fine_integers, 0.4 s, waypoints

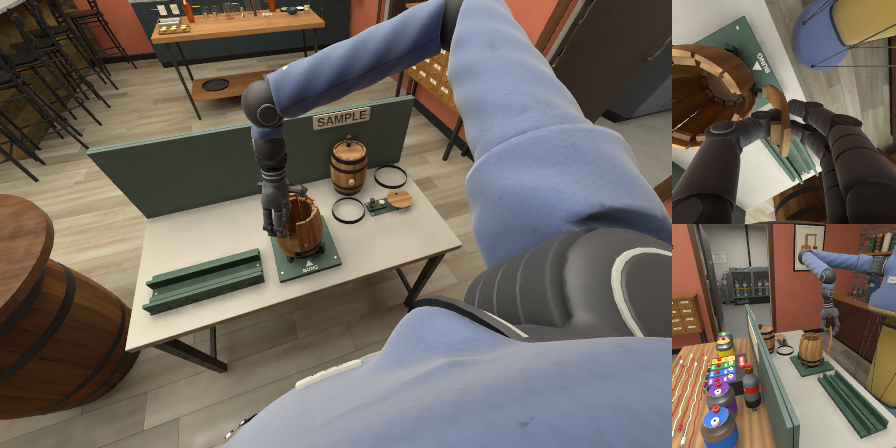R 603 -127 286, -15 13 -98, -74 65 19, 3, tips 0 -13 176, 15 12 177, -15 13 178. Base. Camera 123 -44 889, 54 -31 -79, -50 -87 0
60280,-12726,28593,12587,-27734,-2708,290,0,-1287,17583,1517,1229,17746,-1517,1276,17768,0,0,0

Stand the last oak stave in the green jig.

62883,-15467,27542,12717,-27594,-3068,0,0,899,16452,1517,-405,16984,-1517,-588,16978,1,3,-2
